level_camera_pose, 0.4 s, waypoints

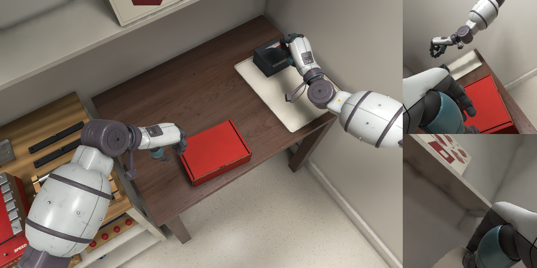R 261 801 777, -24 50 83, -14 -87 48, 0, tips 22 50 152, 25 66 154, 9 55 79. L -126 796 352, 6 100 2, -83 7 -56, 19, tips 22 -38 154, 30 -77 155, 5 -77 154. Base. Camera 1754, -4 89 46, 100 5 0
R565700444476550583486413548000t500500500i500500500m500500500 L468699338506600502417507444019t500500500i500500500m500500500 B500500500

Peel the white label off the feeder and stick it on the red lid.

R560700438476548584487412546001t501507498i501491496 L471703346506600502417507444019m500500501
